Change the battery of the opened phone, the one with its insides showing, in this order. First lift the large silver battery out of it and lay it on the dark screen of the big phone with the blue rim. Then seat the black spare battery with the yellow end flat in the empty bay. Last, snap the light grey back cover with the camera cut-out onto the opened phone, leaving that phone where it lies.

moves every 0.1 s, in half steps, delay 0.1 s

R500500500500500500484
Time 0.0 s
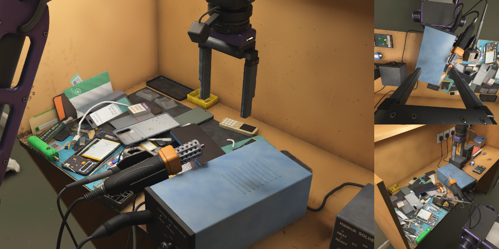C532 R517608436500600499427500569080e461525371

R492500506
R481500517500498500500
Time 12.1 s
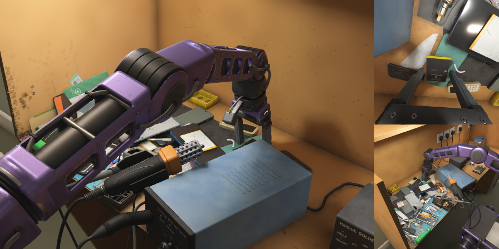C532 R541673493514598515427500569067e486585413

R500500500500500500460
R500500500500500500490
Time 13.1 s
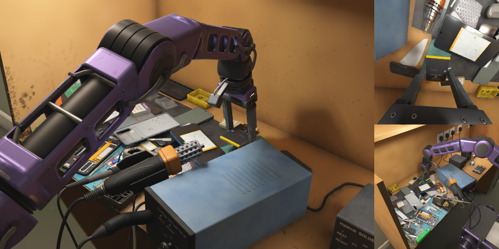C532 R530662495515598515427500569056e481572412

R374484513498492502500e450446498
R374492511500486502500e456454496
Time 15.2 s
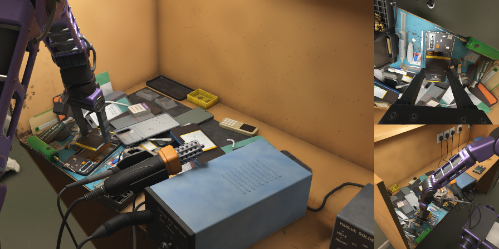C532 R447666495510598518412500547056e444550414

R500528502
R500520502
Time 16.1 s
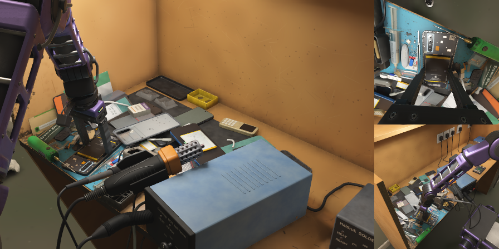C532 R447673495509598519412499547056e444553416

hold
hold
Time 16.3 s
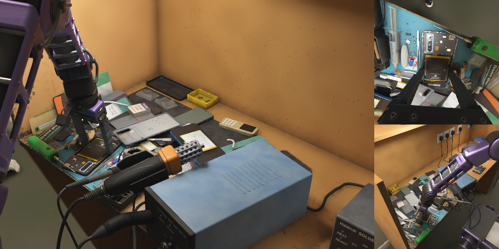C532 R447673495509598519412499547066e444553416

R500494500
R500482500
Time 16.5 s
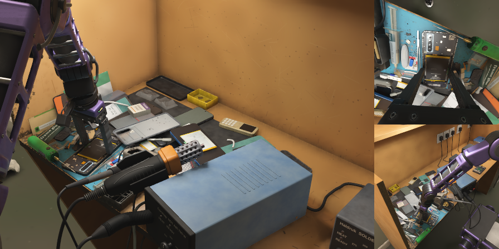C532 R447673495509598519412499547062e444553416

R504470502506504496500
R512462504514512487500
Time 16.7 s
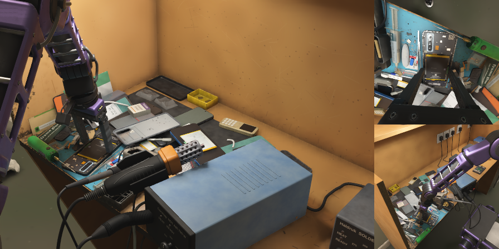C532 R447671495509598519412499547062e444552416

R518464509521522479500
R527478513527532473500e404484492
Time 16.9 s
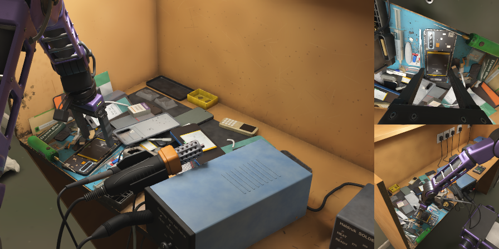C532 R449667496514596523414500551062e440549413

R531488515533538469500e376504499
R533492513535538467500
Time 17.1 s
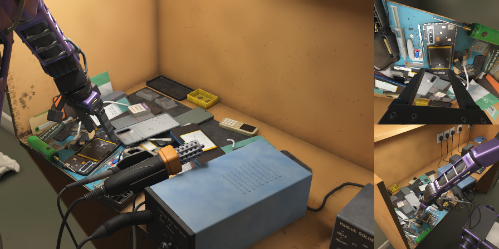C532 R451664497526592530421503561062e431547413

R533494513535536467500
R527492513529530473500
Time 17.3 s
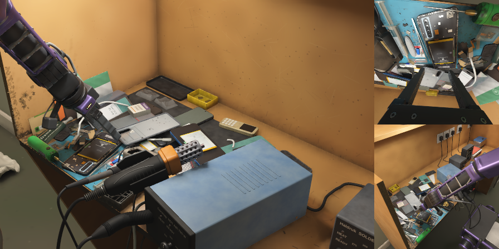C532 R455664499542583537430503572062e415550413

R516494511521522479500
R510496506512512488500
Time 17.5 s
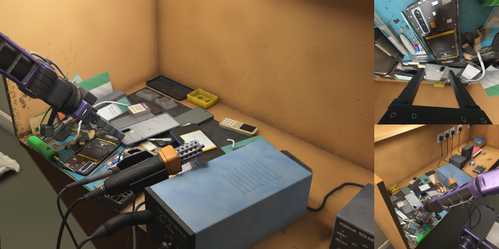C532 R458663500554574540439501579062e401556413

hold
hold
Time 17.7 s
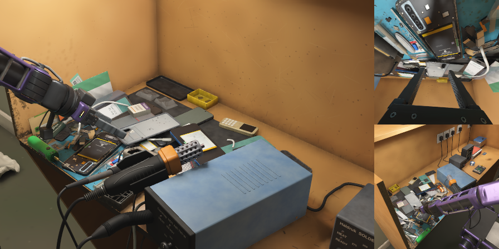C532 R459662501560569541443500582062e395560413

hold
R506508506502500500518
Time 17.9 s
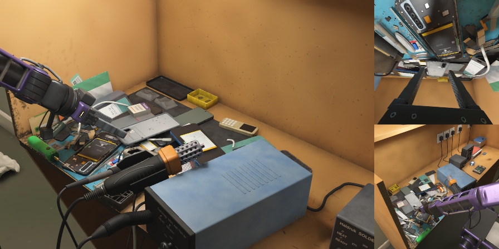C532 R459662501560569541444500583062e395561413

R512516510
R515526513500500498500
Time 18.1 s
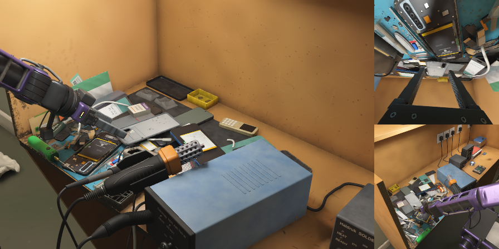C532 R460662501560568541444500583067e394562414

R517530515
R512528512
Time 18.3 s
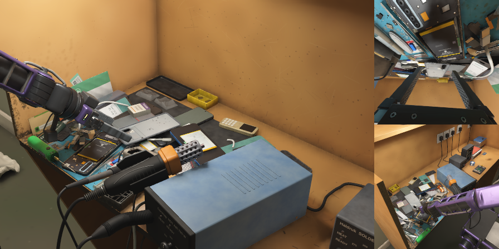C532 R461664502560568542444499583080e395564416

R506522506
R502514502
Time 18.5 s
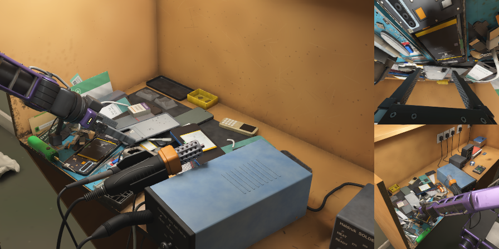C532 R463668504561568541444500583080e395567418

R502508500
hold
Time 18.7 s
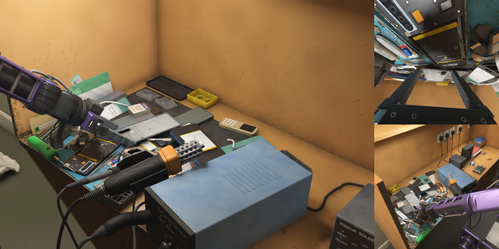C532 R463670505561568541444500583080e395569418

hold
hold
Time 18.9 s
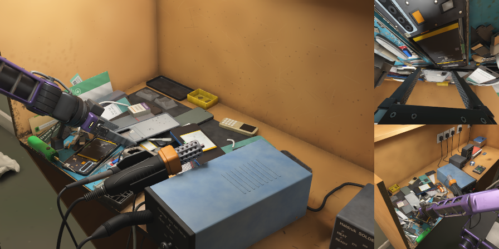C532 R463670504561568541444500583080e395569418

hold
R498498500500500502500
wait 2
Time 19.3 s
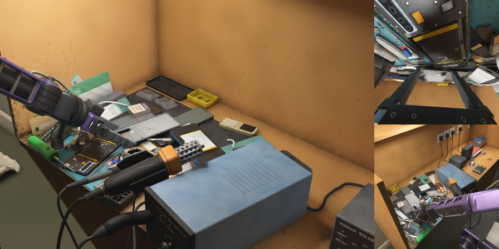C532 R463670504560568541444500583080e395569418

hold
R500500500500500500460
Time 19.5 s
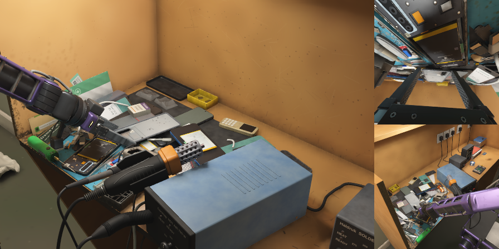C532 R463670504560568541444500583080e395569418

R500500500500500500460
R500500500500500500460
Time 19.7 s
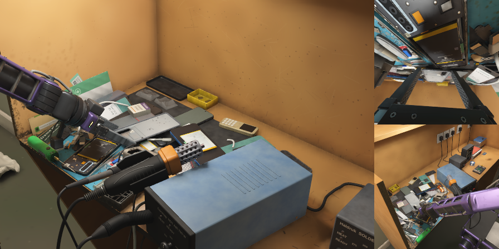C532 R463670504560568541444500583075e395569418

R500500500500500500490
R500494500500500500490
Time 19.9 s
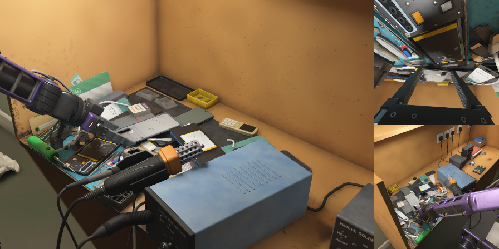C532 R463670504560568541444500583075e395569418

R500484500500500500490
R498464498496496496500
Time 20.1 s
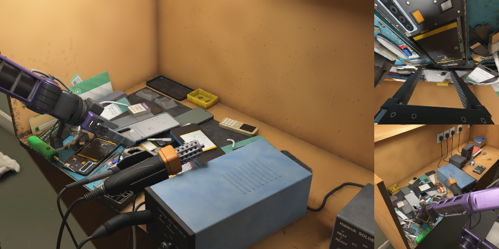C532 R463669504560568541444500583075e395568418

R494444496492488492500
R486428493481474483500
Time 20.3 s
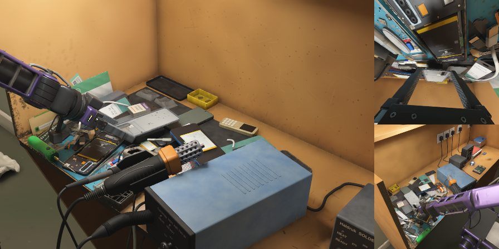C532 R462665504560568542441502581075e396566417

R477418487471456471500
R471416485462444461500
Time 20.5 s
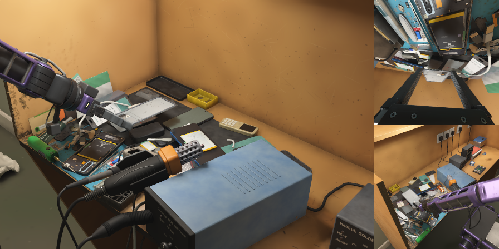C532 R461656503560567543433514572075e397559414

R473422483456436454500e504440450
R477436485454432448500e504452456
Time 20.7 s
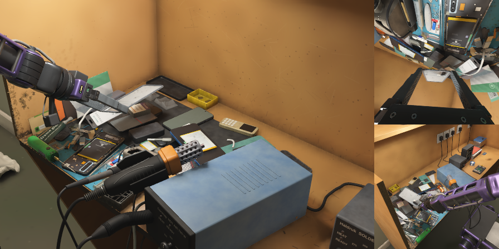C532 R457647501560564547422535552075e397552408

R483446487454432444500
R486454489456434444500
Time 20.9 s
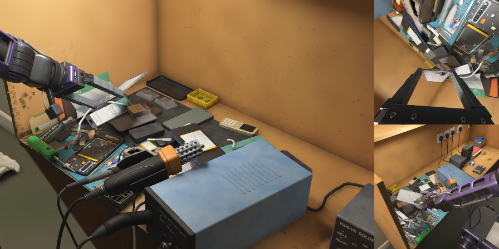C532 R455640500560561552422558522075e397546403

R487456486456434444500
R488462488454436442500
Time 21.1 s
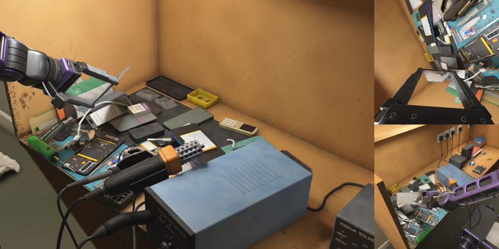C532 R454635498559558557434575492075e397543399

R490470490456438440500
R490478492458438438500
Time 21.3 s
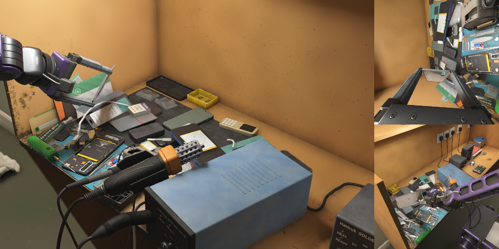C532 R452631497557555561458583464075e397540395

R490484494459440436500
R490492498459442436500
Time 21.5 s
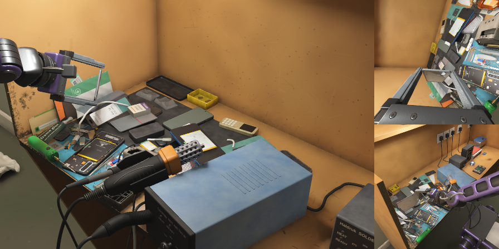C532 R451629496555552565489582444075e396538392

R490496498459442434500
R492504498461442431500e492504498
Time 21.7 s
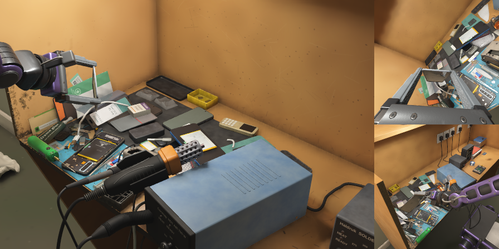C532 R450628496553549569522571433075e395538391

R492512500463444429500e490508506
R492520502467446431500e490514512
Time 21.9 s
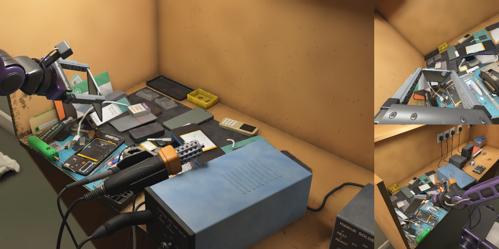C532 R449629496550546573554550432075e394538390

R494524502471452437500
R496522502476462449500
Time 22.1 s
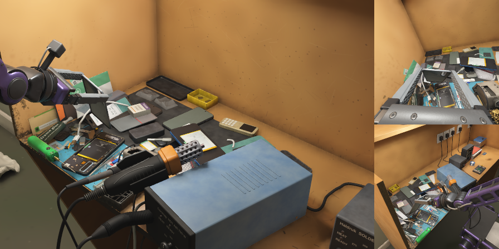C532 R448631496547543577576525440075e393540392

R496516502483474465500
R500510500491486480500
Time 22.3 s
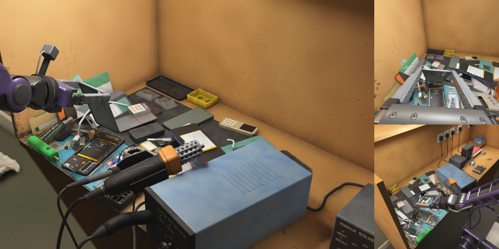C532 R448634497544541580586506449075e391542393

R500504500
R500500500
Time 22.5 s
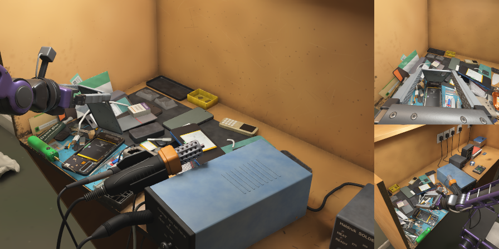C532 R448635496543541580588500453075e391543394

hold
R500500500500500500500
R502502502
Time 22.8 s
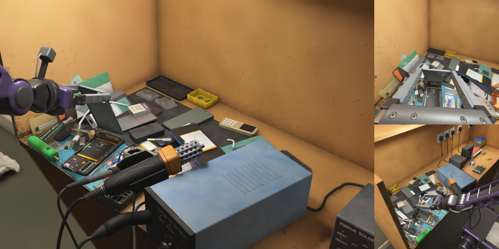C532 R448634497543541580588500453075e391543394

R502508506
R500514506
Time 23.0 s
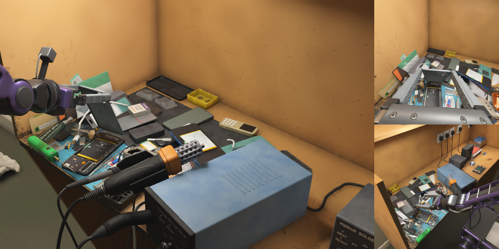C532 R448635497543541580588500453075e391543395

R498520500
R491522486498498502500
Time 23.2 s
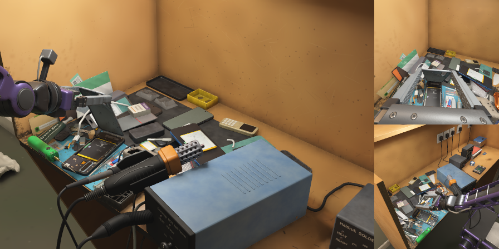C532 R448637497543541580588500453075e391544396

R483522469492498504500
R476526457486500507500e493486478
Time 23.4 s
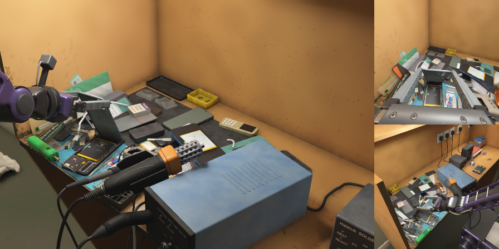C532 R447639496543542580588500453075e391544397

R472536449480500511500e495484476
R472544449478500513500
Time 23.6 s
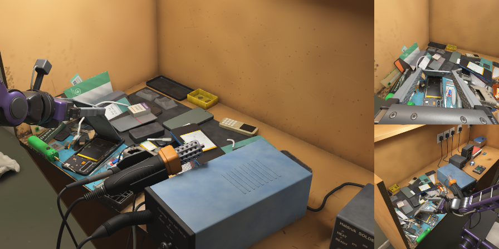C532 R444642490542547578588500453075e390543394

R474550453478500513500
R476558457480500511500
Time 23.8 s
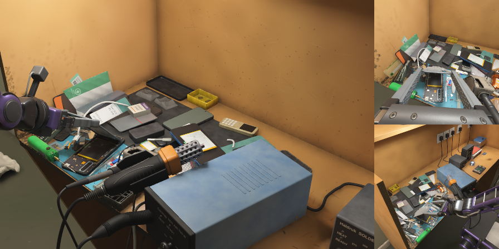C532 R441647485539554574588500453075e390542392

R481562463486500507500
R485562473490498504500
